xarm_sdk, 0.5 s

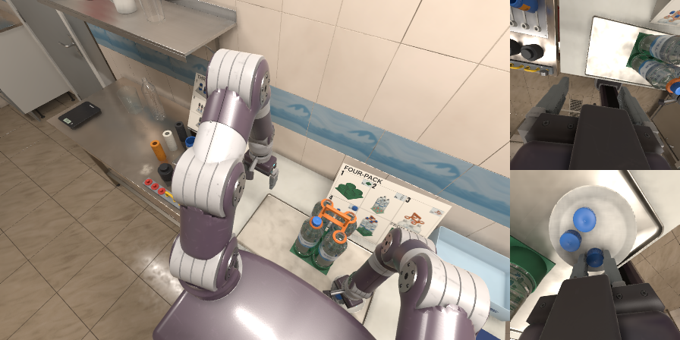R 304 -161 29, 0 0 -100, -60 -80 0, 31. L 401 279 378, 1 0 -100, -1 -100 0, 94. Base. Camera 4 41 1059, 49 32 -81, 55 -84 0
right.set_servo_cartesian([304.5, -160.8, 29.0, -179.8, 0.0, -36.9])
right.set_gripper_position(281)
left.set_servo_cartesian([400.6, 279.0, 377.5, 180.0, -0.6, -0.8])
left.set_gripper_position(847)
base.move(0.0, 0.0, 0.0)

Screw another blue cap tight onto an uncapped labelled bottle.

right.set_servo_cartesian([304.3, -162.1, 106.5, -180.0, 0.0, -24.2])
right.set_gripper_position(0)
left.set_servo_cartesian([401.0, 278.9, 377.5, 180.0, -0.6, -0.8])
left.set_gripper_position(850)
base.move(0.1, 0.0, 0.0)
